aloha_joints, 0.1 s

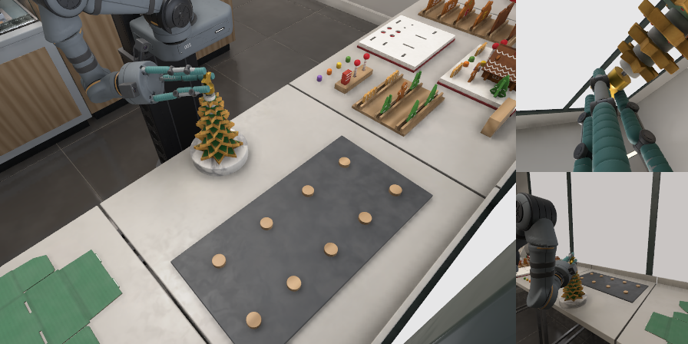R joints 32 52 54 134 21 122 -129, 467 -184 252, 83 51 21, 8 26 -96, 30. Torso joints 728. Base. Camera 1045 -551 725, -48 43 -77, 70 72 -3
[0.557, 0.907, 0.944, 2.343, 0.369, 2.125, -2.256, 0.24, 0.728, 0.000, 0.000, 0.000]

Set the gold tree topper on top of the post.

[0.556, 0.908, 0.954, 2.339, 0.369, 2.120, -2.259, 0.15, 0.728, 0.000, 0.000, 0.000]
